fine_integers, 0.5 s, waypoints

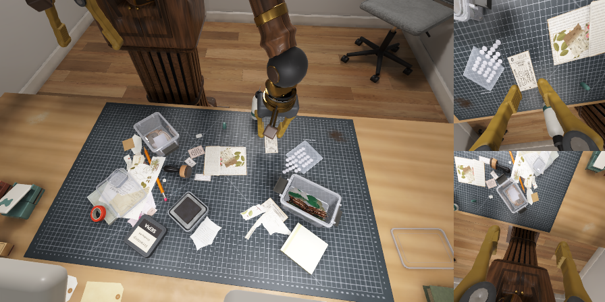R 429 34 286, 0 0 -100, 0 -100 0, 100. L 461 431 71, -6 0 -100, 8 -100 0, 31. Camera 828 370 550, -52 -8 -85, -12 99 -3
42925,3443,28587,31394,-12,-6,10000,46078,43114,7089,31373,1210,-899,3106

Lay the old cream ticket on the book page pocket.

42917,3432,28590,31403,-14,-3,10000,49146,33972,4484,31335,1615,-1098,3084
